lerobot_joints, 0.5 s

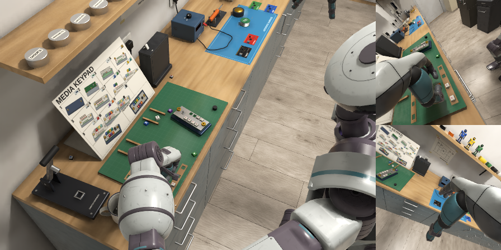R joints 102 132 -47 130 112 -70 12, 326 -561 405, 0 0 -100, 100 -9 0, 119, tips 21 -14 152, 30 130 154, 6 130 155. L joints 108 59 -91 117 100 -57 -37, 588 150 55, 0 9 -100, -2 100 9, 10, tips 24 -37 133, 26 -80 136, 9 -54 93. Torso joints 439. Camera 262 696 1097, 27 -58 -77, -90 -43 1
{"right_j1.pos": 102.1, "right_j2.pos": 131.6, "right_j3.pos": -46.8, "right_j4.pos": 129.7, "right_j5.pos": 111.8, "right_j6.pos": -70.3, "right_j7.pos": 11.7, "right_grip.pos": 100, "right_thumb_x.pos": 21.3, "right_thumb_y.pos": -13.6, "right_thumb_z.pos": 151.9, "right_index_x.pos": 29.9, "right_index_y.pos": 129.6, "right_index_z.pos": 153.6, "right_middle_x.pos": 5.8, "right_middle_y.pos": 130.3, "right_middle_z.pos": 154.5, "left_j1.pos": 107.8, "left_j2.pos": 58.5, "left_j3.pos": -90.8, "left_j4.pos": 116.6, "left_j5.pos": 100.1, "left_j6.pos": -57.5, "left_j7.pos": -36.9, "left_grip.pos": 8, "left_thumb_x.pos": 23.9, "left_thumb_y.pos": -36.9, "left_thumb_z.pos": 133.5, "left_index_x.pos": 26.0, "left_index_y.pos": -79.7, "left_index_z.pos": 135.6, "left_middle_x.pos": 8.6, "left_middle_y.pos": -54.2, "left_middle_z.pos": 92.7, "t1.pos": 439.4}

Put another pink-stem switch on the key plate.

{"right_j1.pos": 102.0, "right_j2.pos": 131.6, "right_j3.pos": -46.8, "right_j4.pos": 129.7, "right_j5.pos": 111.7, "right_j6.pos": -70.3, "right_j7.pos": 11.8, "right_grip.pos": 100, "right_thumb_x.pos": 21.2, "right_thumb_y.pos": -13.5, "right_thumb_z.pos": 151.9, "right_index_x.pos": 30.0, "right_index_y.pos": 129.5, "right_index_z.pos": 153.6, "right_middle_x.pos": 5.7, "right_middle_y.pos": 130.2, "right_middle_z.pos": 154.5, "left_j1.pos": 106.6, "left_j2.pos": 58.7, "left_j3.pos": -91.7, "left_j4.pos": 116.0, "left_j5.pos": 99.2, "left_j6.pos": -56.6, "left_j7.pos": -37.9, "left_grip.pos": 8, "left_thumb_x.pos": 23.8, "left_thumb_y.pos": -36.7, "left_thumb_z.pos": 133.7, "left_index_x.pos": 26.0, "left_index_y.pos": -79.9, "left_index_z.pos": 135.5, "left_middle_x.pos": 8.6, "left_middle_y.pos": -54.3, "left_middle_z.pos": 92.5, "t1.pos": 439.6}
